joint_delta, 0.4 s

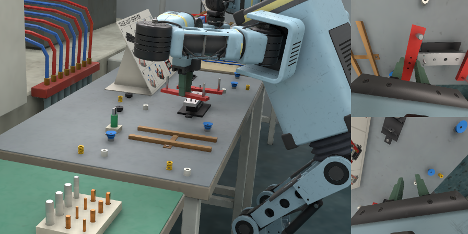R joints 136 48 -101 117 -80 86 -80, 452 -207 135, 0 0 -100, -54 -84 0, 31. L joints 126 57 -94 141 93 -89 85, 336 215 99, -1 1 -100, 2 -100 -1, 28. Torso joints 365. Base. Camera -472 1680 581, 47 -82 -32, -86 -51 6

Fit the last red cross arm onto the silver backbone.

R495500497500496496500500 L497400496479500516710488 T503 B500500500
